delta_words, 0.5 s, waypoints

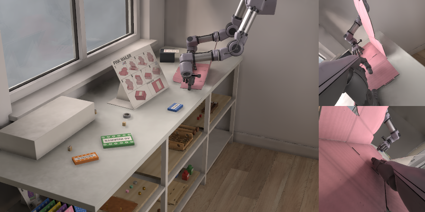R 226 1050 2946, -15 96 -25, -10 -27 -96, 28, tips 56 104 74, 30 142 98, 5 152 103, -20 145 98, -45 123 84. L 211 1009 2576, 4 98 20, -21 20 -96, 26, tips 16 -18 108, 23 -74 110, 5 -44 74, -11 -40 66, -27 -38 60. Base. Camera 1793, 0 41 91, 100 -1 0

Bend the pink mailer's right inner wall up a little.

R right 9 down 13 away 4 tipaway 5 ccw 1 close 15t500500500i497481516m500495504r500500499l500501499 L right 5 up 25 away 10 tipaway 1 close 1t500499500i500500500m500500500r500500500l500500499 B500500500
